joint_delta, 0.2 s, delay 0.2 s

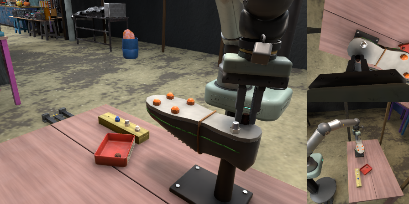R joints -1 42 40 72 -26 75 -165, 602 242 216, 0 0 -100, 42 -91 0, 15. Torso joints 450. Base. Camera 1050 372 430, -71 -59 -40, -64 77 2

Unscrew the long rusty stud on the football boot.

R500500500499500501497512 B500500500
